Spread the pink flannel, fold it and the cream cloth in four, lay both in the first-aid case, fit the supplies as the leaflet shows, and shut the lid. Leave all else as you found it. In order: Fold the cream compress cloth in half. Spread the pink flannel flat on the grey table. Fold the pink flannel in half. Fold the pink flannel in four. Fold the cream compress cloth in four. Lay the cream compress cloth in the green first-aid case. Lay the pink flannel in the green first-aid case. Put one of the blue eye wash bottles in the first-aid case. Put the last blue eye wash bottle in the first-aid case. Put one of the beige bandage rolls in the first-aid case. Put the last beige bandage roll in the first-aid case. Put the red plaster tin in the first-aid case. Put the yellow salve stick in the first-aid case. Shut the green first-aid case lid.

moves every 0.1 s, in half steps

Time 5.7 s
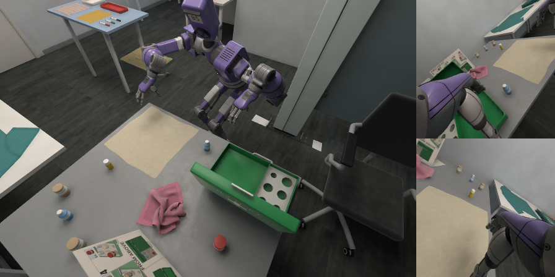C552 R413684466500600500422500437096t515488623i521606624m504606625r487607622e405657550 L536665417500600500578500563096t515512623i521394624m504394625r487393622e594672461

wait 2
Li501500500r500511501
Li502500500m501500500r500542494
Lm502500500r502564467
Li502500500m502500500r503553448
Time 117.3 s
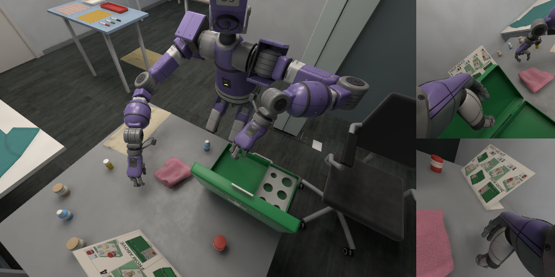C552 R419708352500600499492499400040t515519624i524574626m506574626r490540566e422645449 L529646350500600500573500569039t515480624i524426626m506426625r490460566e620604384

R463502497500524502500
R476502499500516500500
R490500499500508500500
R498500500
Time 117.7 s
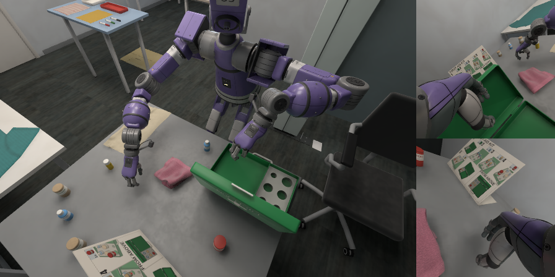C552 R415709352500600500481500402040t515519624i524574626m506574626r490540566e423645449 L529646350500600500573500569039t515480624i524426626m506426625r490460566e620604384

R500500500
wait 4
B499499500
B497496499
B494492497
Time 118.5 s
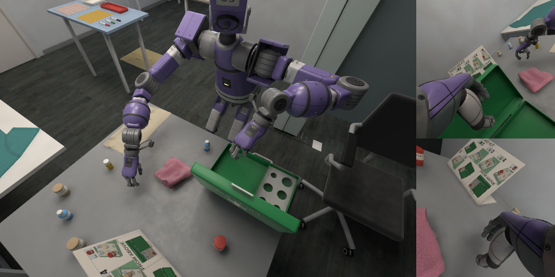C552 R414709352500600500481500402040t515519624i524574626m506574626r490540566e422645450 L528646350500600500573500569039t515480624i524426626m506426625r490460566e620604384

B490487496
B487483495
B484479494
B482476493
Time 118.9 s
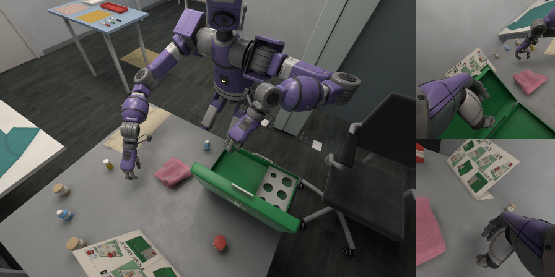C552 R410709360500600500480500402040t515519624i524574626m506574626r490540566e419645459 L524646357500600500573500568039t515480624i524426626m506426625r490460566e615604391

B479473492
B477470491
B475467490
B474466490
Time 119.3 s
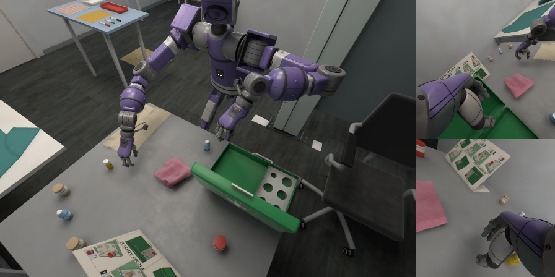C552 R401709380500600500477500403040t515519624i524574626m506574626r490540566e413645477 L515646374500600500575500566039t515480624i524426626m506426625r490460566e607604404

B472464489
B471463489
B471462488
B470461488
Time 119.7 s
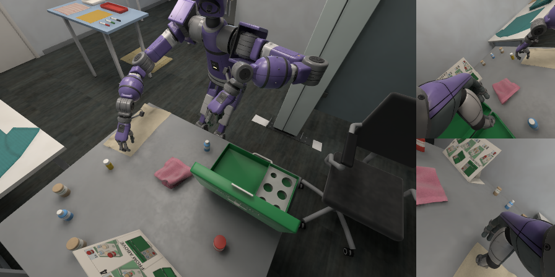C552 R392709401500600500475500403040t515519624i524574626m506574626r490540566e406645500 L506646391500600500577500564039t515480624i524426626m506426625r490460566e598604420

B471462489
B471463489
B473465489
B474466490
